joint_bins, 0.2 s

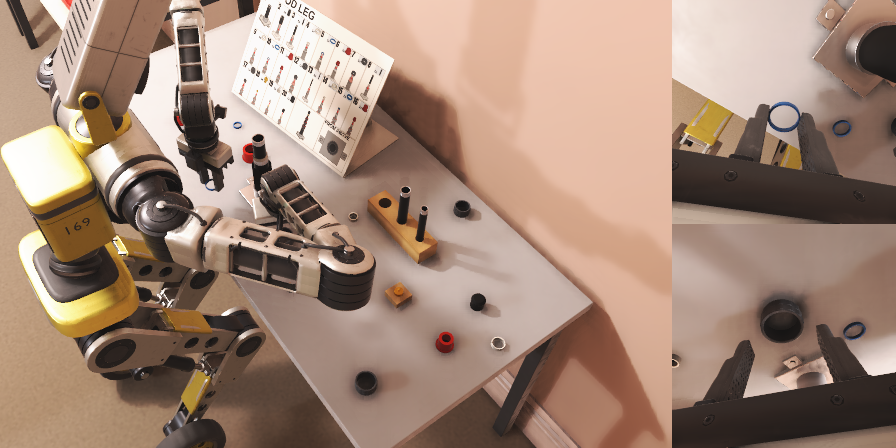R joints 93 58 -113 140 -110 60 -162, 298 -135 49, 11 26 -96, -92 38 0, 65. L joints 111 14 -116 136 -89 62 -41, 229 42 76, 0 0 -100, 38 -93 0, 31. Torso joints 270. Base. Camera -117 -929 1186, 35 51 -78, 82 -57 0

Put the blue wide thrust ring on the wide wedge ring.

128 128 128 128 128 128 128 150 145 140 155 119 170 147 102 0 128 128 128 128
